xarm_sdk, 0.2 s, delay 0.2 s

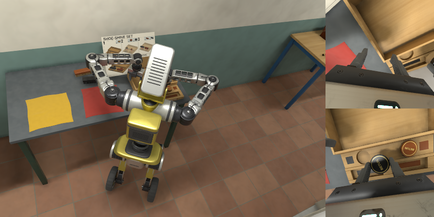R 393 -11 98, 25 18 -95, 59 -80 0, 52. L 396 170 95, 0 -1 -100, -12 -99 0, 68. Base. Camera -816 -78 1337, 64 0 -77, 20 -96 17
right.set_servo_cartesian([393.2, -11.1, 97.9, 180.0, -17.8, 36.5])
right.set_gripper_position(404)
left.set_servo_cartesian([396.4, 170.2, 94.6, 179.7, -0.2, -6.8])
left.set_gripper_position(523)
base.move(0.0, 0.0, 0.0)

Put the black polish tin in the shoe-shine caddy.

right.set_servo_cartesian([374.0, 54.9, 93.1, 180.3, -17.8, 35.0])
right.set_gripper_position(341)
left.set_servo_cartesian([380.0, 269.9, 92.2, 180.2, 0.0, -24.9])
base.move(0.1, 0.1, 0.0)
